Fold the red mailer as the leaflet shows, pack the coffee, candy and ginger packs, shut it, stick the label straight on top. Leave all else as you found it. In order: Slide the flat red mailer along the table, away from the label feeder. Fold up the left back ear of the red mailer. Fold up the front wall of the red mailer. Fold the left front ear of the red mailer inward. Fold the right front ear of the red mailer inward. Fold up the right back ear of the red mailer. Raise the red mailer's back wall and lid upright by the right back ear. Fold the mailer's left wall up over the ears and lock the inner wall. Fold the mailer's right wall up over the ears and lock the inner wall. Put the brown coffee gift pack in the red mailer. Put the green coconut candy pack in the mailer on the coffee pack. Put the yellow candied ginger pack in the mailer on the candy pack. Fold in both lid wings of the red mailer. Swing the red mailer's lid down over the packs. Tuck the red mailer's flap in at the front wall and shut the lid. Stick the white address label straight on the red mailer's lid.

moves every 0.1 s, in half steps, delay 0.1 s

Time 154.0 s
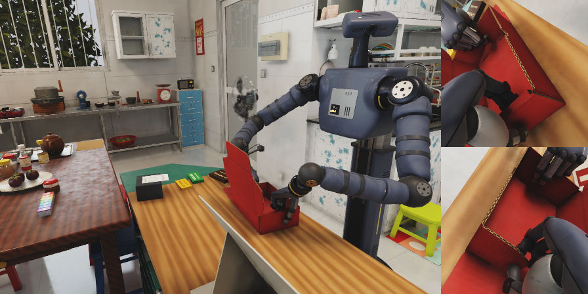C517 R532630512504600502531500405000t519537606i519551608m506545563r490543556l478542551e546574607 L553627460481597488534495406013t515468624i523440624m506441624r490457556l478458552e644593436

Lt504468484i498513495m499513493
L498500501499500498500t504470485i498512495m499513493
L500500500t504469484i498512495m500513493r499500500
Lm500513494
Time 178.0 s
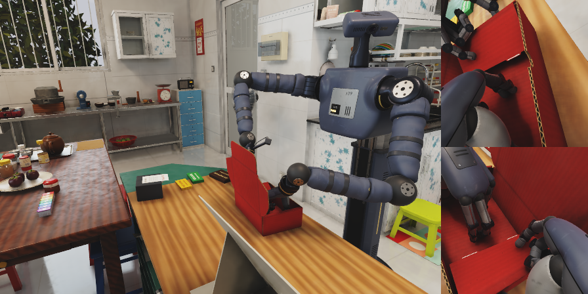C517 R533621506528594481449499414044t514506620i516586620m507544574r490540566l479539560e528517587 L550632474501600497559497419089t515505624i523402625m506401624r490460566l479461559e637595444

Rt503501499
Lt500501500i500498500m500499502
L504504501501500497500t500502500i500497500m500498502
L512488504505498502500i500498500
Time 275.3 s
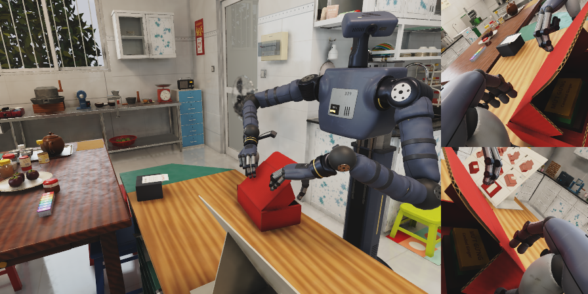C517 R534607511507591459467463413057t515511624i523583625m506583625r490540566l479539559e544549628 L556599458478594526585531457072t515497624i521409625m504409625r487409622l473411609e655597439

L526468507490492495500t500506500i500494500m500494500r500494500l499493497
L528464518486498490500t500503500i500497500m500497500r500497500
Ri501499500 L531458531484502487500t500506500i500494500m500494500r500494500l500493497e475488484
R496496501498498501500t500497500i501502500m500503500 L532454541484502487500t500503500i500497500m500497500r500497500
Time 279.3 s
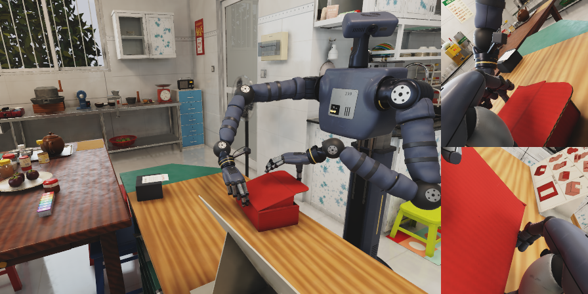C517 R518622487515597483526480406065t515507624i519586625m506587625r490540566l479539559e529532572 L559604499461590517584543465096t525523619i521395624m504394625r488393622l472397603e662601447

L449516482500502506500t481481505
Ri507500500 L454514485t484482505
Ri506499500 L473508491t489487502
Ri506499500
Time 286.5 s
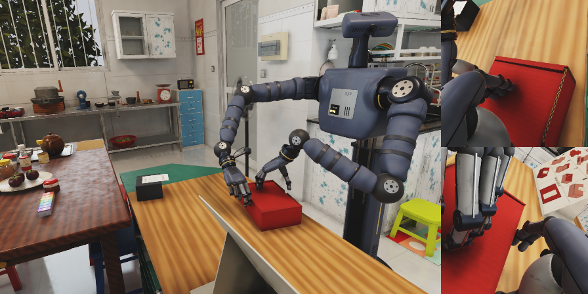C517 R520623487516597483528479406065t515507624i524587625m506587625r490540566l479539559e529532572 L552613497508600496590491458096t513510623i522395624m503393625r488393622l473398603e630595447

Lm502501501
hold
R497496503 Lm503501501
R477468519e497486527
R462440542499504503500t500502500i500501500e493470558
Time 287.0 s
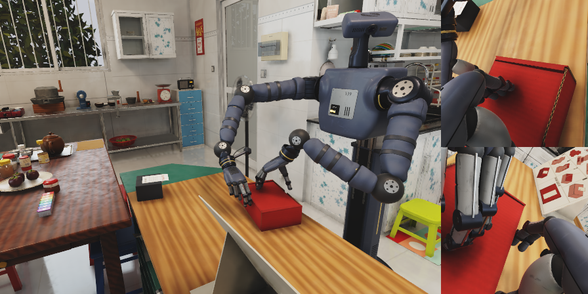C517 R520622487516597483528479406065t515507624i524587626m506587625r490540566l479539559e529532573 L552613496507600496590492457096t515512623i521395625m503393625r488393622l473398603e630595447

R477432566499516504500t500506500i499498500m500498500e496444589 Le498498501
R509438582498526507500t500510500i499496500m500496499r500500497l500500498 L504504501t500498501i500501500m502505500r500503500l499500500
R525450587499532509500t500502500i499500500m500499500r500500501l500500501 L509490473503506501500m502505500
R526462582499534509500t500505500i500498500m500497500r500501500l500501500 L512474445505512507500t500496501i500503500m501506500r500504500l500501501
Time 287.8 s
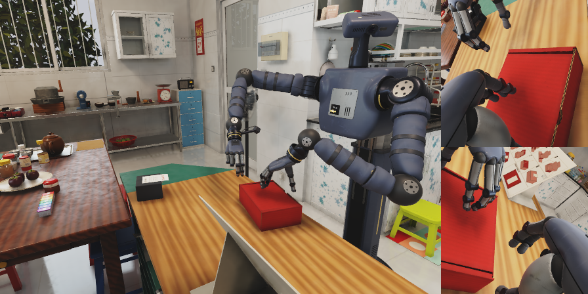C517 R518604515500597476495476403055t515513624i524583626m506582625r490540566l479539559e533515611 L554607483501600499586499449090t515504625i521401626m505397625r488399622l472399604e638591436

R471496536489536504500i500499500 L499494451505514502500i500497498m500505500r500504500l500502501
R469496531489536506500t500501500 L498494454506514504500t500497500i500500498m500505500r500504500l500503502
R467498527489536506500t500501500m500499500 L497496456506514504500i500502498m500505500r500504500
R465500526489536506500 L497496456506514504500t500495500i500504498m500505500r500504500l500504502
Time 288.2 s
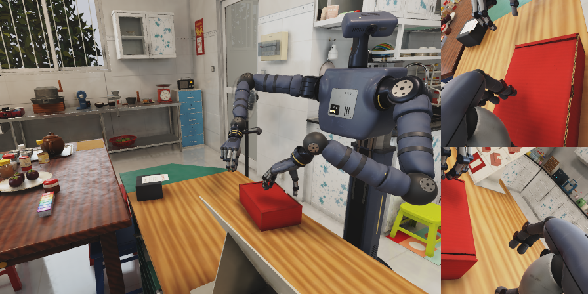C517 R511603522489595469470467410055t515512624i524582625m506582625r490540566l479539559e538521623 L554605473497600504580505440083t515502624i521404627m504402625r488403622l472403606e642587430

R463500526489536506500i500499500 L496496461507514502500i500500499m500505500r500504500
R461500527488534507500t500502500i500497500m500497500 L494496462505512502500t500496500i500501500m500501500r500505500l500503501
R459500528486534509500t500504500i500498500m500498500r500500499e516536522 L495498463506512504500t501483500i500509501m500505500r500504500
R459502528488532513500t500503500i500497500m500497500r500501500e511530513 L495498463506514504500t500496500i500505500m500505500r500504500l500503501
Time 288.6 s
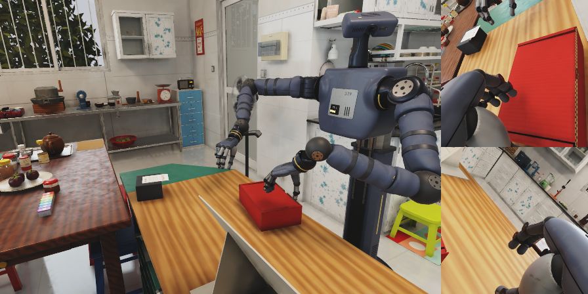C517 R503602528476591466449459424053t515513624i523580626m506581625r490540566l479539559e542529631 L553604464495600509573509433074t515497624i521407625m504408625r488408622l473408608e644584426

R456502527487530517500m500499500 L495498463506514504500t500498500i500503500r500504500l500503501
R450504527486530520500t500506500i500496500m500496500r500500498l500500499 L493498462506514504500t499502500i500502500m500505500r500505500l500505501
R443504525486530520500t500504500i500495500m500495500r500499500l501500500 L493498464505514502500i500503500m500505500r500504500l500504500
R440504522487530522500t500504500i500495500m500495500 L493498464505514502500t500497500m500505500r500505500l500504500
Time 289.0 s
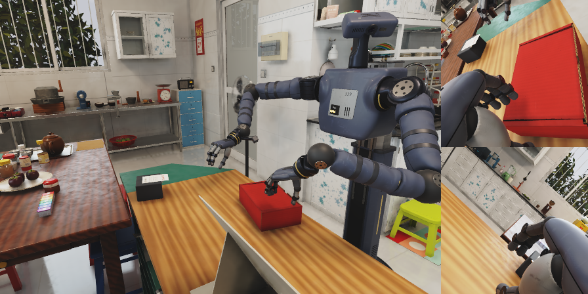C517 R492603534458584465439445443046t515517624i523577626m506578625r490541566l479539559e544536633 L552604456493599514565515426062t515491625i521413626m504413625r488414622l473412609e644583425

R435504521489530521500t500503500i500495500m500495500r500500501l500500501 L494498462506514504500i500503500m500504500l500503500
R435506520489530521500t499503500i500495500m500495500e485526469 L495498463506512504500t500497500i500504500l500502500
R433506520487530522500t499503500i500495500m500495500 L498496477503508503500t500495500m500502500
R435504520487528522500t500503500i500494500m500495500 Lt501485498i500507499m500505499
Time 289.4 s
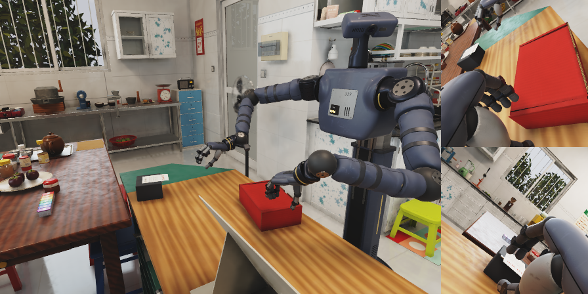C517 R478603539438573469438431462035t515522624i523571626m506571625r490540566l479539560e542543628 L550603449492598519557520420055t515488625i521417626m504419625r488418622l473417610e641580423

R435506521486530520500t500504500m500495500 L500500500t500498500i500502500m500502500
R439504520488528519500t500504500 Lt500504500i500499500m500499500
R464502511494518513500t500504500
Rt500502500i500498500
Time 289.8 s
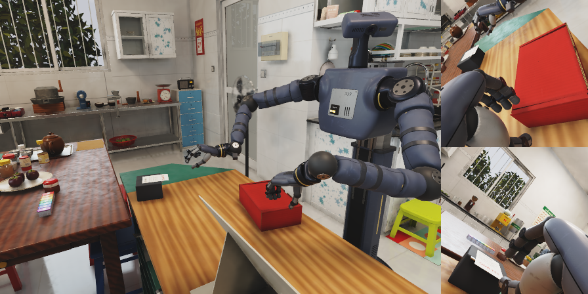C517 R463604543423559477443419483025t515526624i523565626m506565625r490540566l479539560e540550620 L550603448492598519556520420046t515482624i521421626m504421625r488418622l473417609e641580423

R500500500t501506499i500496499m500497499r500500498l500500498
Rt500501500i500499500m500499500r499500500l501500500
Ri500501500m500501500
R500500500r500500501l500500501
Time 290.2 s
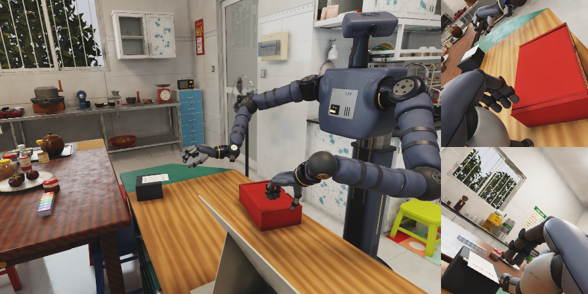C517 R461604544421557479445418485018t516530624i523562625m506563625r490540565l479539559e539552619 L550603448492598519556520420052t515487625i521420626m504419625r488418622l473417609e641580423

Rm500501500
L498502501
hold
L500500500
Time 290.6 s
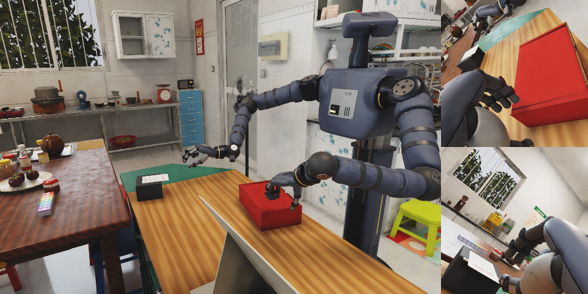C517 R461604544421557479445418485021t515529624i523564625m506565625r490540566l478539560e539551619 L550603448492598519556520420052t515487625i521420626m504419625r488418622l473417609e641580423

hold
hold
R471522491e489508470
R441546485
R431552480
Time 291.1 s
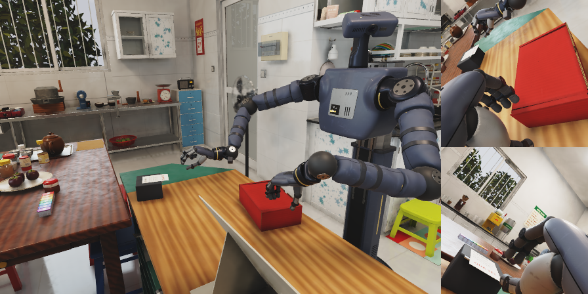C517 R457607543421557479445418485021t515529624i523564625m506565625r490540566l478539560e539552617 L550603448492598519556520420052t515487625i521420626m504419625r488418622l473417609e641580423

R436548481
R443530485
R453516487
R458508490
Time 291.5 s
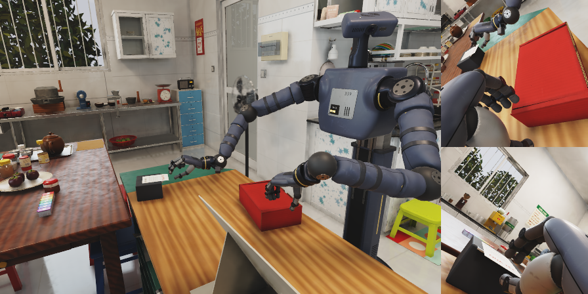C517 R444615539421557479445418485021t515529624i523564625m506565625r490540566l478539560e536559603 L550603448492598519556520420052t515487625i521420626m504419625r488418622l473417609e641580423

R465506491
R479502495
hold
hold
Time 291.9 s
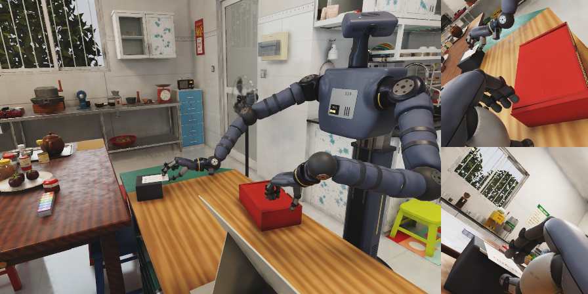C517 R438616537421558479445418485021t515529624i523564625m506565625r490540566l478539560e536562595 L550603448492598519556520420052t515487625i521420626m504419625r488418622l473417609e641580423

Rt500503500i500498500m500497500
Rt500505499i500498499m500498499
Rt500503500i500498500m500498500
Rt500505499i500497499m500498499
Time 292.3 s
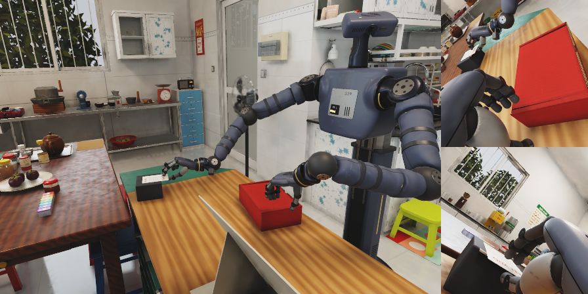C517 R438616537421557479445418485016t515532624i523562625m506563625r490540566l478539560e536562595 L550603448492598519556520420052t515487625i521420626m504419625r488418622l473417609e641580423

Rt500501501i500498501m500498501
Rt500501500i500499500m500499500
Rt500507498i500497499m500497499r500501498l501501498
Rt500502500i500499500m500499500r500501500l501500500
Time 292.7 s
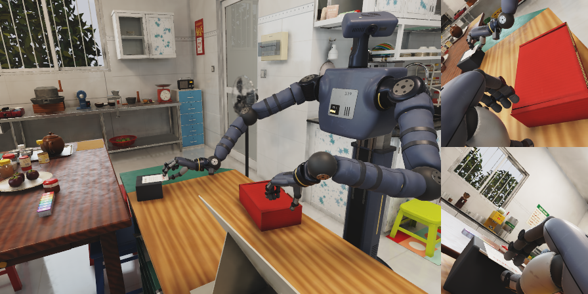C517 R438616538421557479445418485012t515534624i523560625m506561625r490540566l478539560e536562595 L550603448492598519556520420052t515487625i521420626m504419625r488418622l473417609e641580423

Rt500506498i500497499m500497499r500500499l500500499
Rt500496501i500502501m500502501r500500501l500500501
Rt500503499i500498499m500498499r500499500l500500499
Rt500498502i500499501m500499501r500500501l500500501
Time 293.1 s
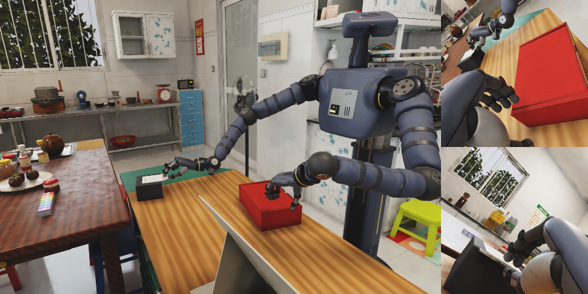C517 R438616538421557479445418485007t515537623i523559625m506560624r490540565l479539559e536562595 L550603448492598519556520420052t515487625i521420626m504419625r488418622l473417609e641580423

Rt500501500i500499500m500499500
Rt501507498i499496499m500496499r500501498l500500498
Rt500504500i500495500m500496500r499500500l501500500
Rt499501501i500497501m500497501r500500501
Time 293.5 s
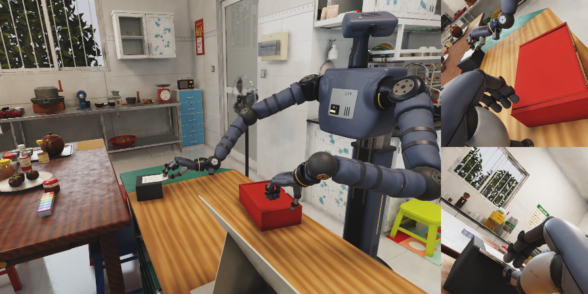C517 R438616538421557479445418485001t516540623i523556625m506557624r490541565l478539558e536562595 L550603448492598519556520420052t515487625i521420626m504419625r488418622l473417609e641580423

Rt500498501i500501500m500501501
Rt501506497i499499498m500499498r500500499l500500499
Rt501513494i499497497m500496497r500500497l500500497
Rt501513495i499494498m500495497
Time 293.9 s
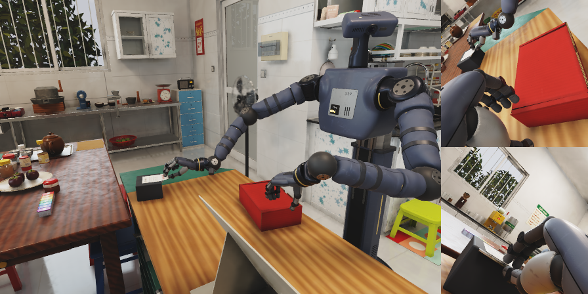C517 R438616538421557480445418485000t516541623i523556625m506556624r490540566l479539559e536562595 L550603448492598519556520420052t515487625i521420626m504419625r488418622l473417609e641580423

Ri499493498m499494498r500500497l501500497
Rm499494497r500500497
Ri499493497m499493497l501501498
Rr500500497l500500498
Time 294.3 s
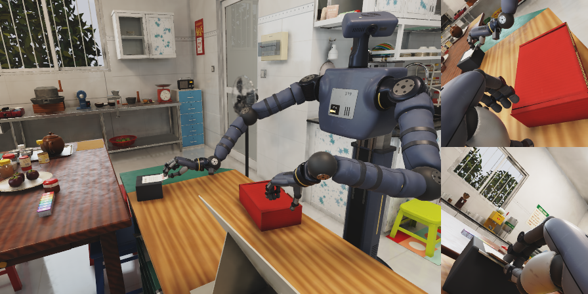C517 R438616538421557479445418485000t516542623i523555625m506555624r490540562l479539555e536562595 L550603448492598519556520420052t515487625i521420626m504419625r488418622l473417609e641580423

Rl500500498
R500498500t501511496r500501497l500500498
R500484500r500501497l500501498e495482508
R503466501
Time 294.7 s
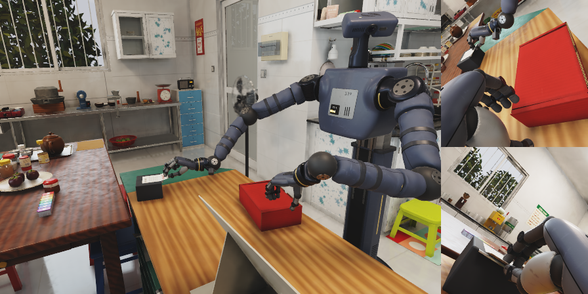C517 R438616537421557479445418485000t516543623i523555624m506555624r490541559l479539553e536562595 L550603448492598519556520420052t515487625i521420626m504419625r488418622l473417609e641580423

R514452503
R528448507r499501499l500501499
R536444510
R543446512
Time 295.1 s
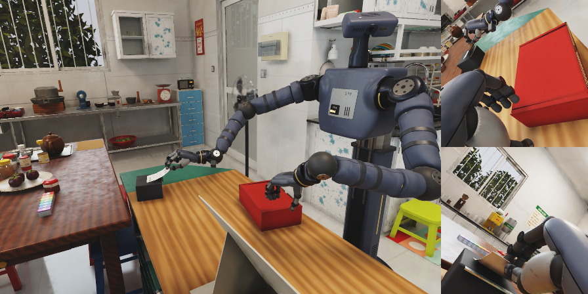C517 R442606538421558480445418485000t516543623i523554624m505554624r490541557l478541551e535555603 L550603448492598519556520420052t515487625i521420626m504419625r488418622l473417609e641580423

R552444513i499493498m500495498r500502499l500501500e509462560
R563446515e514464561
R576456515e517470558
R585468512e519478551
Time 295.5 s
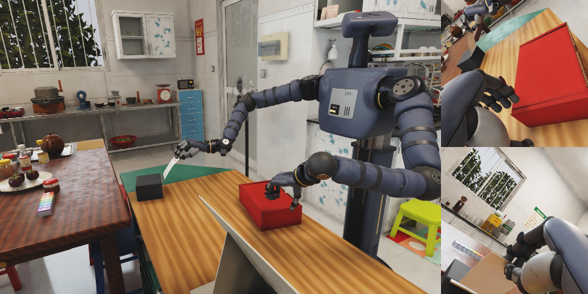C517 R454594542421557480445418485000t516543623i524554624m506554624r490543556l478542551e537548616 L550603448492598519556520420052t515487625i521420626m504419625r488418622l473417609e641580423

R592478501e519490540
R598482490e514496527
R601486480e509504514
R599486474e503506503
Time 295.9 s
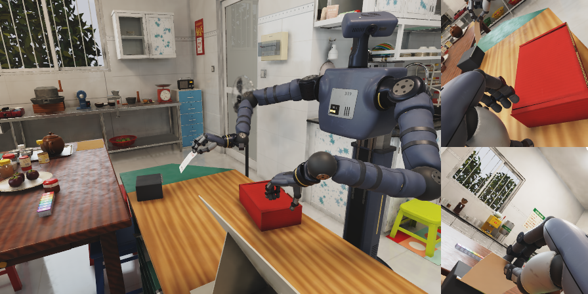C517 R474589541421558480445418485000t516543623i524554624m506554624r490543556l478542551e541545625 L550603448492598519556520420052t515487625i521420626m504419625r488418622l473417609e641580423

R600490470e498514490
R600494466e492518479
R599496462
R598496458
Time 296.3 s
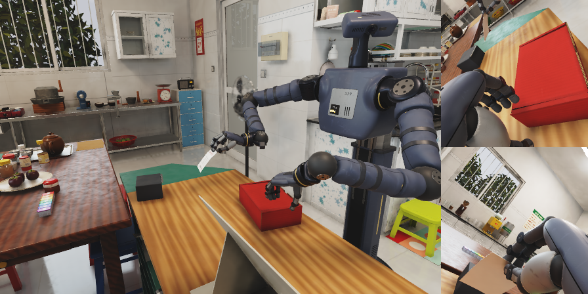C517 R496587535421558480445418485000t516543623i524554624m506554624r490543556l478542551e541547624 L550603448492598519556520420052t515487625i521420626m504419625r488418622l473417609e641580423

R596498454
R593498451e486542433
R592500447e492554426
R590502444e511578430
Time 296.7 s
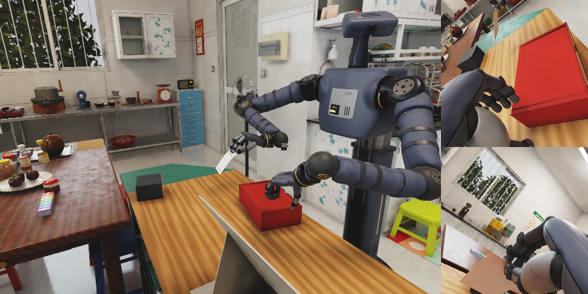C517 R517586525421557479445418485000t516543623i524554624m506554624r490543556l478542551e538555613 L550603448492598519556520420052t515487625i521420626m504419625r488418622l473417609e641580423

R587504441e531598433
R584504438e547602432
R575504432e558598430
R562504426e564588430 L499502503497500499500
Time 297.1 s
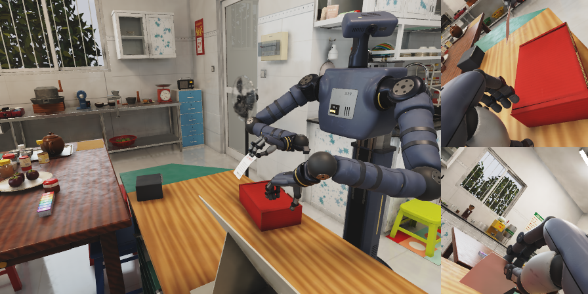C517 R535587512421558480444418485000t516543623i524554624m506554624r490543556l478542551e544575597 L550603448492598519556520420052t515487625i521420626m504419625r488418622l473417609e641580423

R544508422e563572434 L491508516487508494500
R527512422e562558441 L481512535475514490500
R516518426e562550448 L475514543468518488500
R515520435e558542455 L478514540469518490500
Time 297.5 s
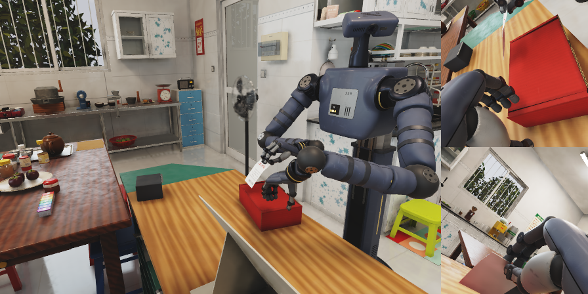C517 R544589496421558480444418485000t516543623i524554624m506554624r490543556l478542551e558591583 L548606452498600507551507414052t515487625i521420626m504419625r488418622l473417609e636579424

R511512460t500510496i498493497m500494497e535524474 L487508522481510494500
R505504485 L496502508
R499500498
L500500500500500500500
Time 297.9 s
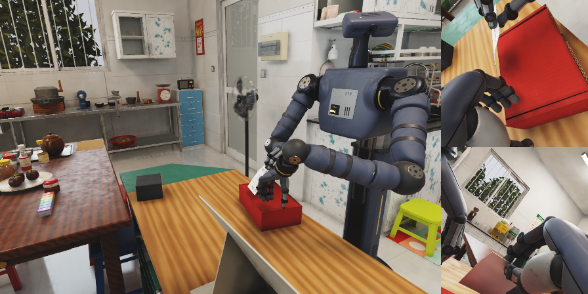C517 R546591489421557480445418485000t516543623i523554624m506554624r490543556l478542551e566597576 L546607456502600495545495411052t515487625i521419626m504419625r488418622l473417609e628577426

L500500500
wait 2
L501500502
L501500502
hold
